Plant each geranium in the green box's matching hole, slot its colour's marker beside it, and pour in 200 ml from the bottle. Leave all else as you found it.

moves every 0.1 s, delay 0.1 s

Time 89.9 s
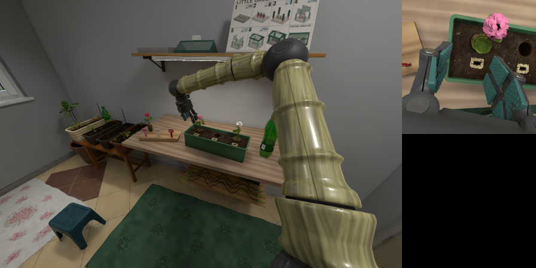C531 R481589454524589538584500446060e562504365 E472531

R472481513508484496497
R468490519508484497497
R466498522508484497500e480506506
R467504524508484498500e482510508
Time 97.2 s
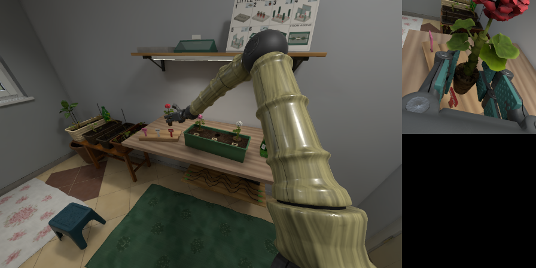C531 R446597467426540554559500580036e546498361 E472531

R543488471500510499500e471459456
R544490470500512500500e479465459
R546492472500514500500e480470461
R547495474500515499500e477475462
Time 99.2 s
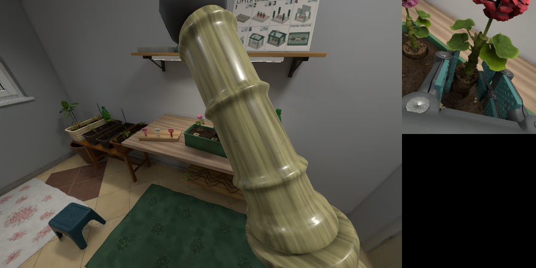C531 R528602448493541591600499508036e497483331 E472531

R499500500
R500505501
R501510502
R500512502e501508510
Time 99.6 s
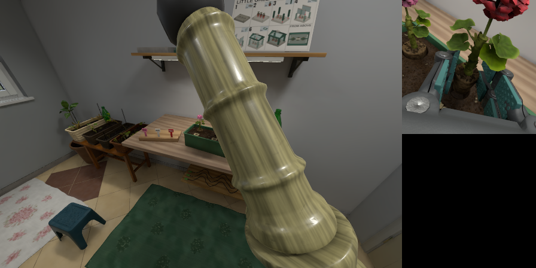C531 R528603449493541591600499507036e496484332 E472531

R499512501
R500512500
R500512499
R500510499
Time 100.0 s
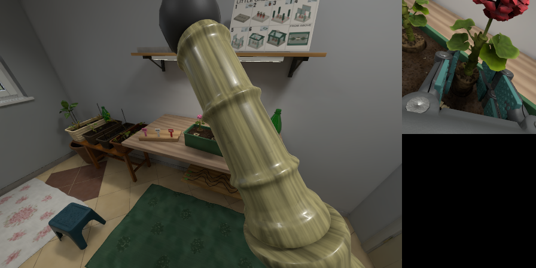C531 R528609449493541591600500507036e495488336 E472531

R500508500
R500506500
R500506500
hold
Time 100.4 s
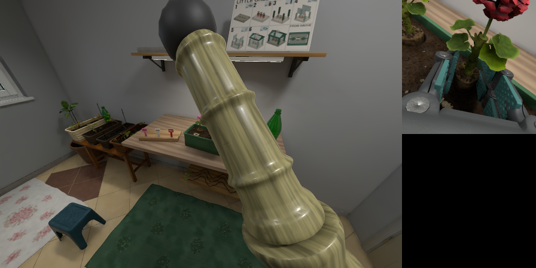C531 R528613449493541591600500508036e494491338 E472531

hold
hold
hold
R499500500500500500514
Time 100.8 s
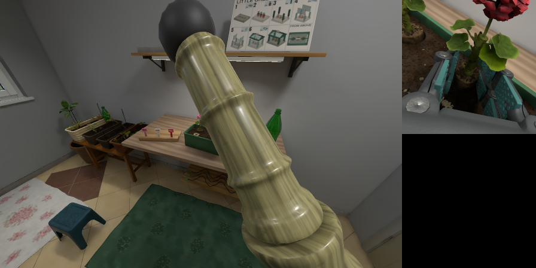C531 R528614449493541591600500507036e494491339 E472531

hold
hold
R500499499
hold
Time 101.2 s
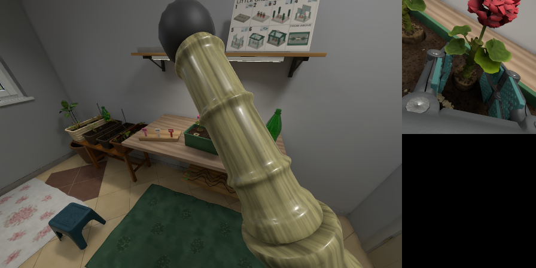C531 R528614449493541591600500507050e494491339 E472531

hold
hold
R500499498496500500500
R500500497491500500500
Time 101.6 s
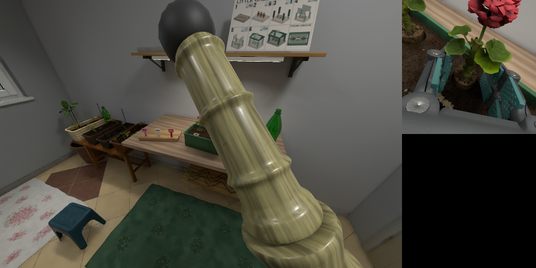C531 R528614449493542591600500508050e494491339 E472531

R500500496487499499500e528478492
R500499495484499499500e539473491
R500500493482500499500e547473491
R501501493481500499500e555476494
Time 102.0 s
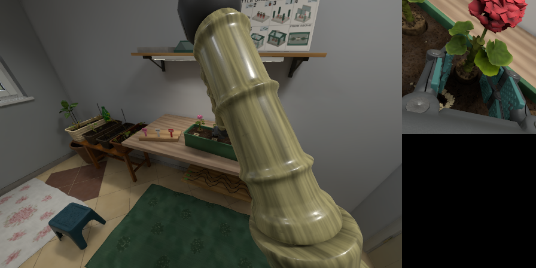C531 R528614447494560580600500508050e505483335 E472531

R500501493481500499500e562480497
R501502493481500499500
R501502493481499499500
R500503493482499499500
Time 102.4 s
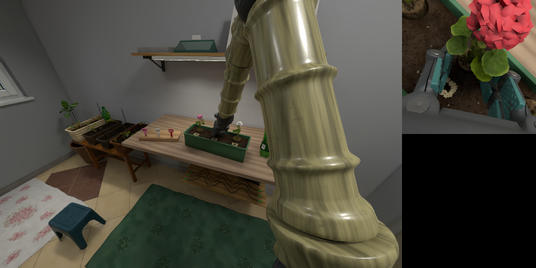C531 R528614445496578562600500508050e530474334 E472531

R500503493482500499500
R500504492482500499500
R501503491484500499500
R501502490486500499500
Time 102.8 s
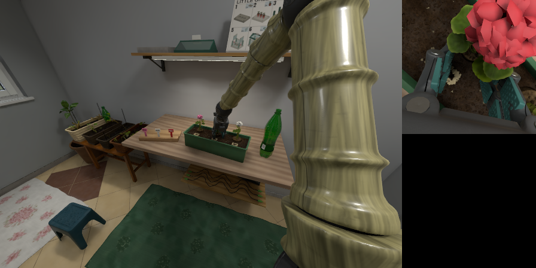C531 R528615442497593536600500508050e556476338 E472531

R500499488491500500500
R500495488496500500500
R500494492
hold
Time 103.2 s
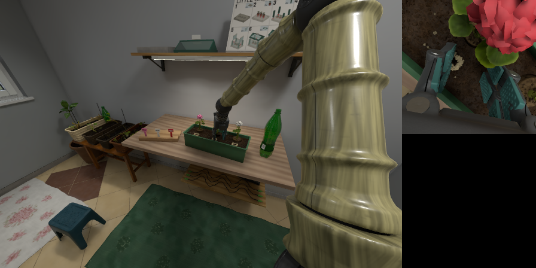C531 R529614437498597525600500508050e563478339 E472531

hold
hold
hold
hold
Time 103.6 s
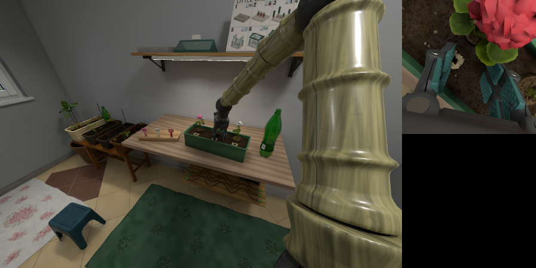C531 R529614437498597525600500508050e564477339 E472531

R500490495
R500481491
R498477490501501500500
R493479491502502500500
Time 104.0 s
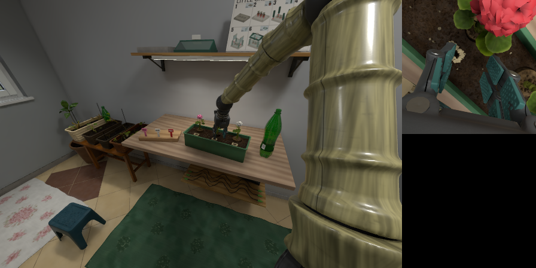C531 R529608434498597525600500508050e565475336 E472531

R480482488502502500500
R467484484502502500508e471485482
R456485485502501500500e464487484
R450489488502501500500
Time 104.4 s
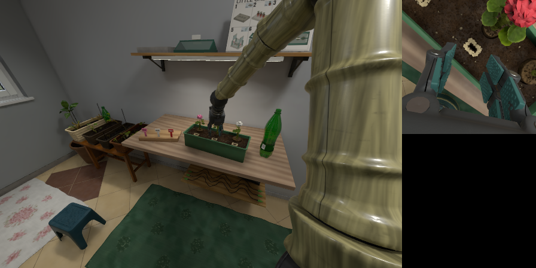C531 R518601429499596528600500505054e558469328 E472531

R449495496
R449499503501501500500
R449501508
R448501510
